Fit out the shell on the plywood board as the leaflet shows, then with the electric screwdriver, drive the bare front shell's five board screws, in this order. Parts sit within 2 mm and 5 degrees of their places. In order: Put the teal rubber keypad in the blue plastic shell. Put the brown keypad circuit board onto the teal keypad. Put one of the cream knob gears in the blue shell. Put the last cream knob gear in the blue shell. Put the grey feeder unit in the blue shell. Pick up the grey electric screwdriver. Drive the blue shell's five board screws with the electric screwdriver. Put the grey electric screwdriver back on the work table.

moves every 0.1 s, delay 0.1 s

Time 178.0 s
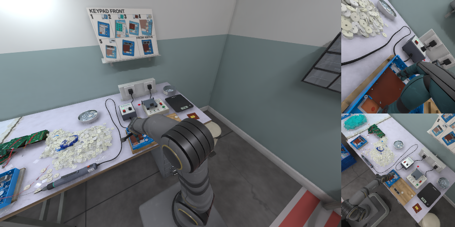C540 R447638359501600502452499588076t513495604i518583606m504583605e507551286 E471541

R499499502i500502499
R499495502i500502498
R500490502i500503497
R500483501i500503498
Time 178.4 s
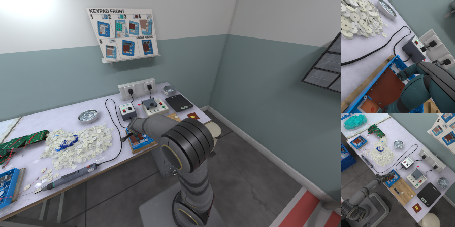C540 R447637359502600502452499588075t513495604i518582606m504583605e507551286 E471541

R500480501i500501499
R500484501
hold
hold
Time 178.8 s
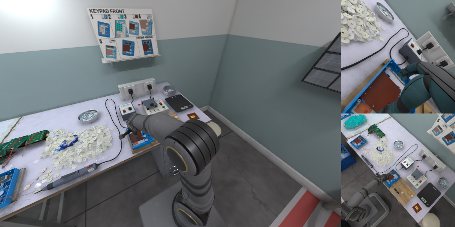C540 R447631359501600502452499588076t513495604i518584605m504583605e509550285 E471541

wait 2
Rt500499500i500501500m500495500
Rt500497500i498502500m500477494
Rt500496499i497504499m501458476
Rt500496499i496504499m501460464
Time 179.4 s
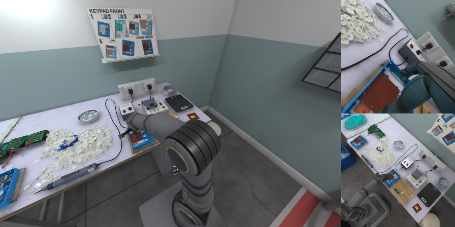C540 R447631359501600502452499588074t513494604i517585605m504576605e509550285 E471541

Rt500497499m502477467
Rm501492481
Rm500498492
Rm500499495
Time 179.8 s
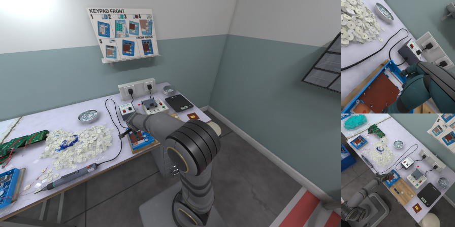C540 R447631359501600502452499588060t513490603i513588604m505537568e509550285 E471541

hold
R506500503500504500500t500508500i499494501
R515500507500512500500t500513496i499489496
R527500513499522501500t500516490i500488492
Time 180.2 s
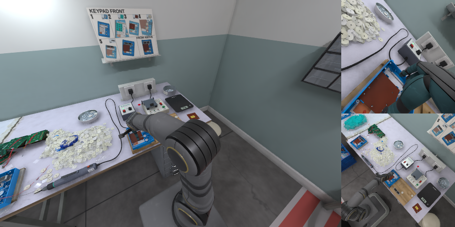C540 R447631359501600502453499588057t513491603i513586605m505536563e509550285 E471541

R539500518499532501500t500513487i500491489
R546500522499538501500t500511490i500492488
R551499524499542501500t500510495i500490493
R551499525499543501500t500501500i500500499
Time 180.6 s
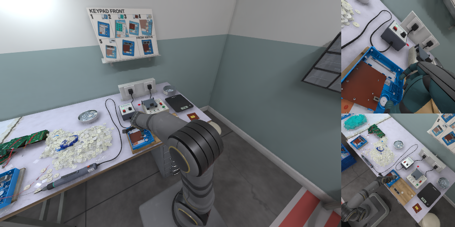C540 R458631365501600501483499599032t513509592i513571595m505536563e510550285 E471541

R553500525500544500500t500503499i501496498m500500498
R552500525500543499500t501503499i501496499m500501500
R552500524500543499500t500502499i501495498m500500499
R550501523500542500500t500503499i500496499m500500498
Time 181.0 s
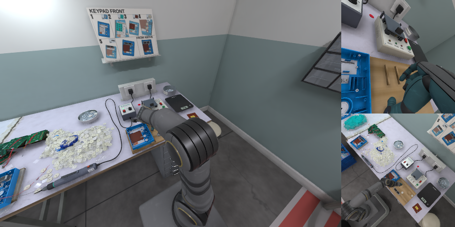C540 R476631373500600500534500594023t513515591i513565591m505536562e508551288 E471541

R545502521500539500500t499500500i499500500m500500501
R535507516500530499500i500498500m501500500
R522514510500518499500t500499501i500500501m500500502
R511516505t501500500i500499500
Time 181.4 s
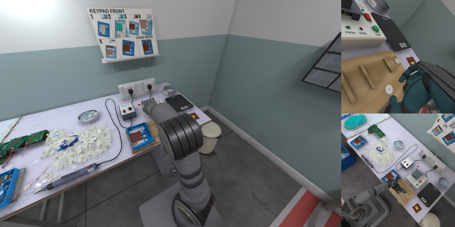C540 R492632380499600500573501568021t513516590i514562591m505536562e503553294 E471541

R504512502i500501500
hold
R501501500500500500500
hold
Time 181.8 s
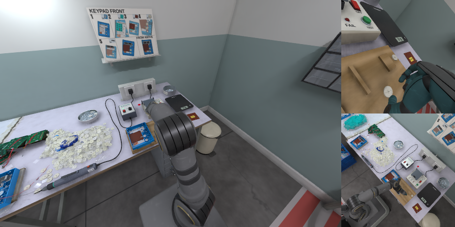C540 R495636381500600500577500563020t514516590i514562591m505536563e501555297 E471541

hold
R500506501
R500512501
R501515501
R501513500
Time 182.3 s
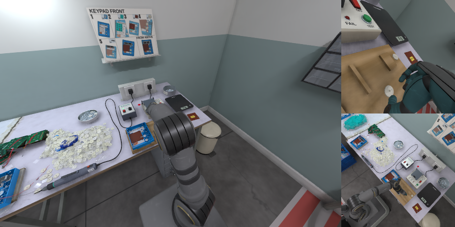C540 R495638382500600500578500563021t514516590i514563591m505536563e500555297 E471541

R501510500
R500509500
hold
hold
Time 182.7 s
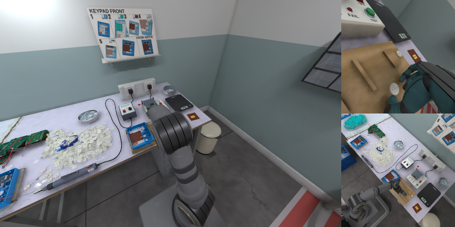C540 R495642381500600500578500563021t514516590i514563591m505536563e499556299 E471541

hold
hold
hold
Ri500499501
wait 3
Rt500503500i500497500
Rt500505500i500495500
Ri501495500
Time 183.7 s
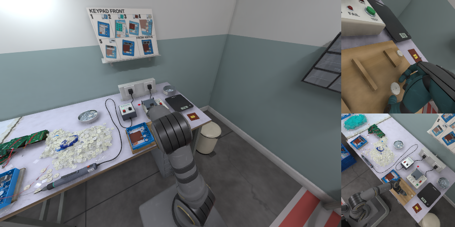C540 R495642382500600500577500563020t514517590i514562592m505536563e499556299 E471541

Ri501495500
Rt501502500i501495500
Ri500495500
Rt500502500i500495500
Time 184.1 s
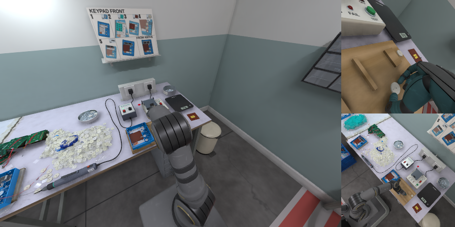C540 R495642381500600500577500563012t514521590i515556592m505536563e499556299 E471541

Rt500503500i500495500
Ri500497500
Rt500501499i501498499m500500499
Rt500503498i501496497m500500497
Ri501496498
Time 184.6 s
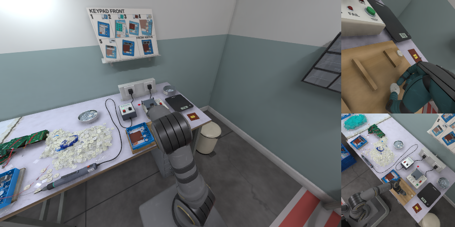C540 R495642382500600500577500563009t514523591i515553592m505536562e499556299 E471541

R500500501t500504498i500495498m500500497
Rt500504499m500500497
hold
Rm500500497
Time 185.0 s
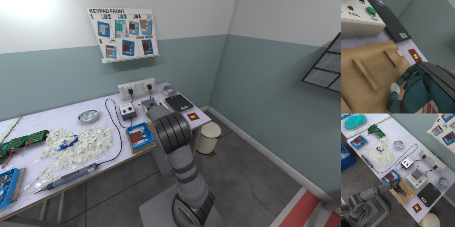C540 R495642382500600500577500563009t514523591i515553592m505536559e499556299 E471541

R500499500
R501496500
R501493500i501495498m500501498
R501489500
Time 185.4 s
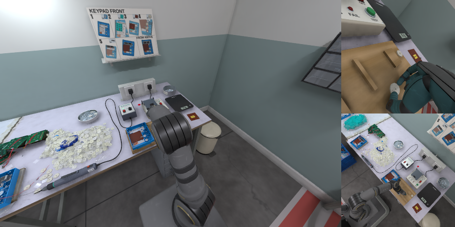C540 R495642381500600500577500563009t514523591i515553592m505536556e499556299 E471541

R500487500
R498481500
R495477498500498500500
R487480493500488500500
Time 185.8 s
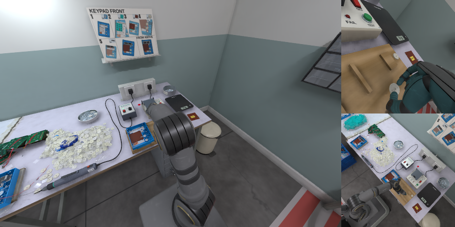C540 R495637381500600500577500563009t514523591i515553592m505537554e500555297 E471541

R478487488500476500500
R468494482500465500500
R462498479500459500500
R458500476500456500500
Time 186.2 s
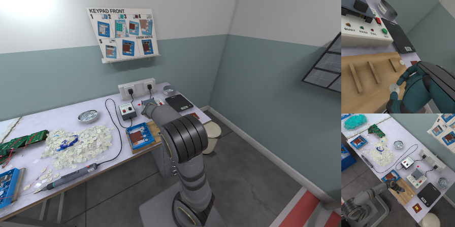C540 R487632377500600500556500583009t514523591i515553592m505537554e505552291 E471541

R457500476500455500500
R457500476500455501500
R457500476500455501500
R459500477500457501500
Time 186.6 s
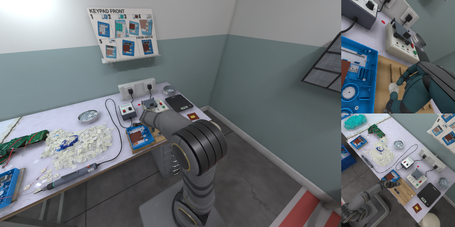C540 R472632368500600500505500600009t514523591i515553592m505537554e512550285 E471541

R464502480500461500500
R474507486500472500500
R484512492499483500500
R492511496
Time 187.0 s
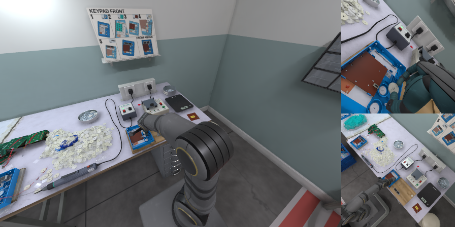C540 R460633362501600501463499593009t514523591i515552592m505537554e514549283 E471541

R497506499t501503498i500497499
Rt501502498i500498499m500500501
R500500501500500501500m500500502
R500500501
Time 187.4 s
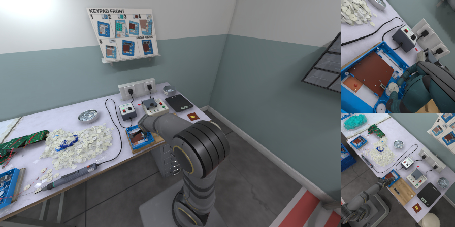C540 R459636361500600500460500592009t515524590i515553592m505537555e512550284 E471541

Rt500501499
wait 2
R502502501
R503504501
R503506501
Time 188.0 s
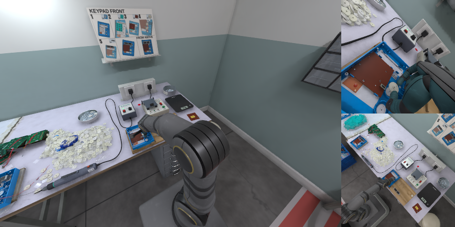C540 R459636361500600500460499592009t515524590i515553592m505537556e512550284 E471541

R502507501
R501507501
R501506501
R501505501
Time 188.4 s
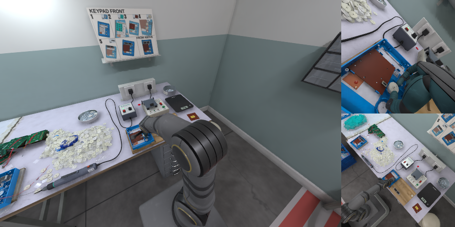C540 R459638361500600500460500592009t515524590i515553592m505537556e512550284 E471541

R501504501
R500503501
R500503500
R500500500
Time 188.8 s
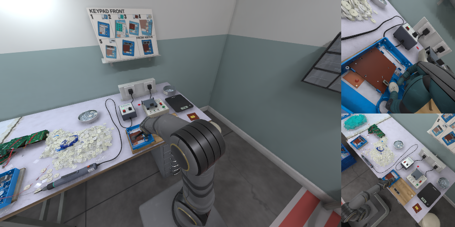C540 R460639362499600501460499592009t515524590i515553592m505537556e511550285 E471541

hold
hold
R500500501
hold
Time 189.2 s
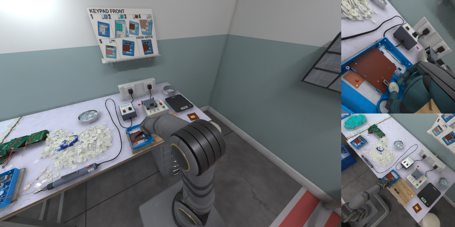C540 R460639361500600500460499592009t515524590i515553592m505537556e511550285 E471541

hold
Rt500501500i500498500
Rt500501500i500501500
Rt500499500
Rt500498500i500502500
Rt500497500i500503500
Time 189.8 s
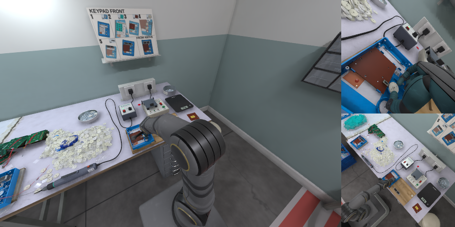C540 R460639362500600500460499592009t515524591i515553592m505537556e511550285 E471541

Rt499496500i499504500
Ri499505500
Rt500499500i499505501
Ri499504501
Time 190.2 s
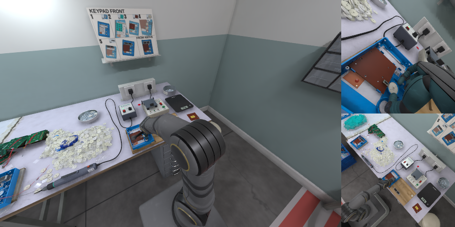C540 R460639361500600500460499592015t514520590i514556591m505537556e511550285 E471541

Ri499504501
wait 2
R500489501t499497500i499507501m500500502
R503479503i499508500m500499504
R512475512500497500500i499506500m500500504
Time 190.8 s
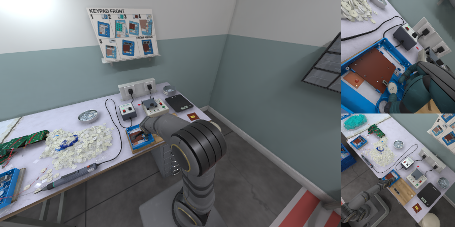C540 R460637362500600500460499592019t514518590i514562592m505537557e511550285 E471541

R524481522500495500500i500499500m500500504
R536489534500492500500
R545495541499491499500
R549499545500490499500
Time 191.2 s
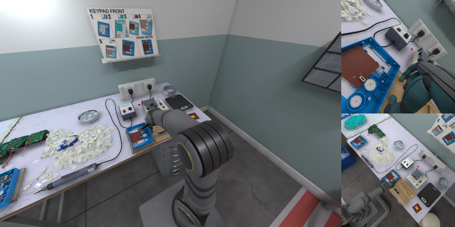C540 R468631369500600500454500589021t514517590i513563592m505537562e514549284 E471541

R550500546500489500500i500499500
R550500545501489500500
R550499545501489500500
R549500545500489500500
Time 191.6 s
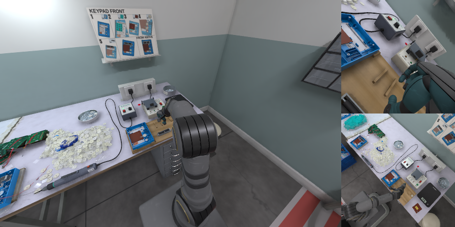C540 R485631385500600500444500583021t514517590i514562592m505537562e511551293 E471541

R549500545500489500500
R547501543500490500500
R543503538501491500500
R531511527501494500500
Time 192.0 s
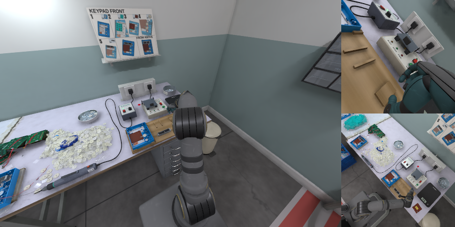C540 R502631400500600499434501575020t514517590i514562592m505537562e511558308 E471541

R518517516
R507515507
hold
hold
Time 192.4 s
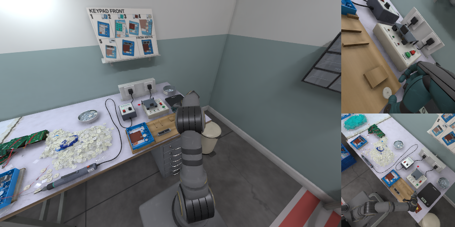C540 R508636406500600500430500572020t514517590i514562592m505537562e514563317 E471541

hold
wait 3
R499500499
hold
hold
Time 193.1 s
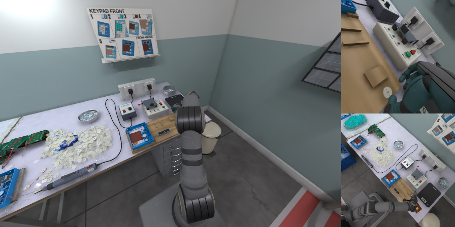C540 R508636406500600500431500572020t514517590i514562592m505537562e514563317 E471541

hold
hold
R501506500
R501512500
R501515500
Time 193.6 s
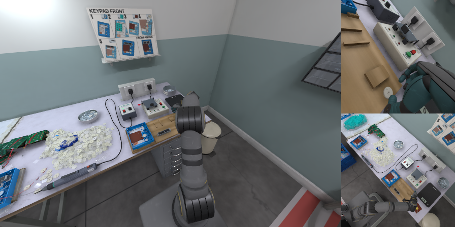C540 R508637406500600500431500572020t514517590i514562592m505537562e514563317 E471541

R501513500
R501510500
R500508500
R500505500
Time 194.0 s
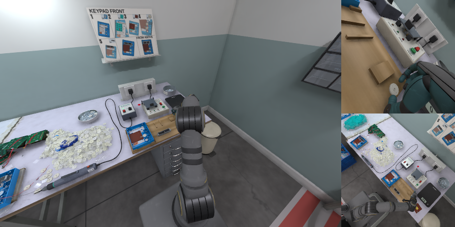C540 R509642406500600500431500572020t514517590i514562592m505537562e514564318 E471541

R500503500
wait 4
R500500500
hold
hold
hold
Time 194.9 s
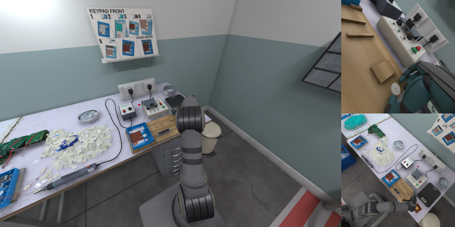C540 R508642406500600500431500572020t514517590i514562592m505537562e514565318 E471541

Rt500505500i500495500
hold
hold
Ri501495500
Rt500501500i500495500
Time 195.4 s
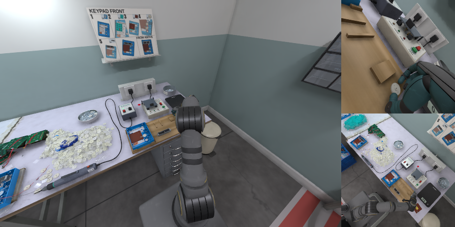C540 R508642405500600500431500572014t514521591i514558592m505537562e514565318 E471541

Rt501501500i501495500
Rt501503500i501495500
Ri501495500
Rt500500499i500499500
R500501500t500502498i500497498m500500499
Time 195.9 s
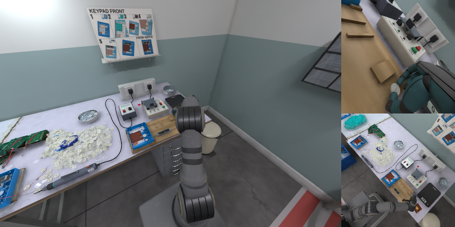C540 R508642406500600500431500572010t515523591i515553592m505537562e514565318 E471541

Rt500503498i500496497m500500497
Rt500504499
Rm500500497
Ri501495499m500500497
hold
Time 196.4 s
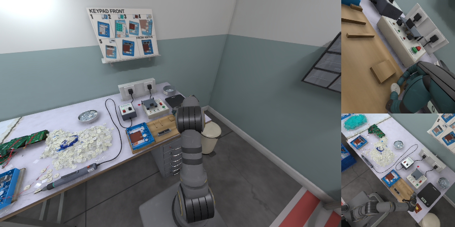C540 R508642405500600500431500572010t515523590i515553591m505537559e514565319 E471541

hold
R500497500m500500498
R500493500
R500489501
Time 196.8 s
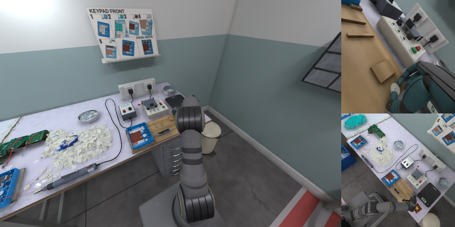C540 R508642406500600500431500572010t515523591i515553592m505537556e514564318 E471541

R500486501
R498481499499499500500
R495476495500498500500
R485479484500493500500
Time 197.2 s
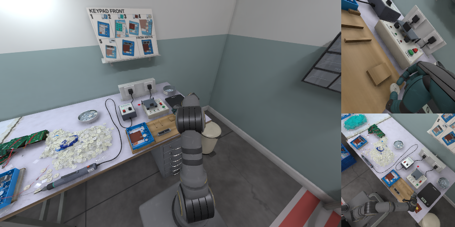C540 R508638405500600500431500572009t515523591i515553592m505537555e514563317 E471541

R475487472500487500500
R464494461499482500500
R459498454499479500500
R456499451499478500500
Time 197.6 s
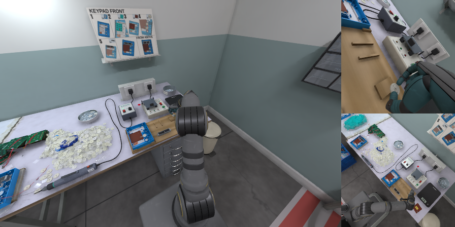C540 R501632398500600500422500563009t515523591i515553592m505537555e513559311 E471541

R455499450500478500500
R455500450499478500500
R455500450499478501500
R455500450499478501500
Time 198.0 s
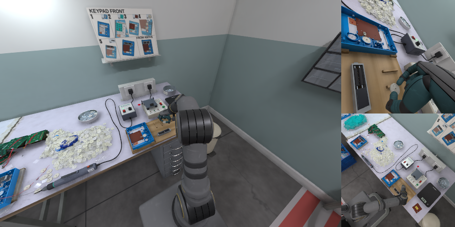C540 R486632380501600500409500541009t515523591i515553592m505537555e513554301 E471541

R455500450499478501500
R457499452500479500500
R461501457499481500500
R471506468500485500500
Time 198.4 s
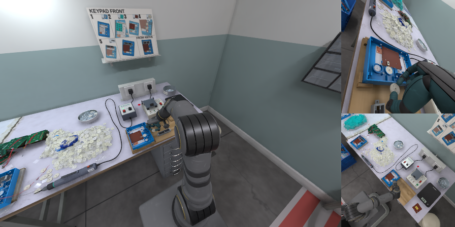C540 R470632363500600500401500515009t515523591i515553592m505537555e513551293 E471541

R482513480499490500500
R492512491
hold
hold
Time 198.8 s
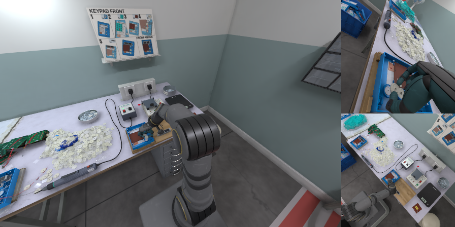C540 R462635354500600500400500501009t515523591i515553592m505537555e512551292 E471541

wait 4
R501500501
hold
hold
R500501501
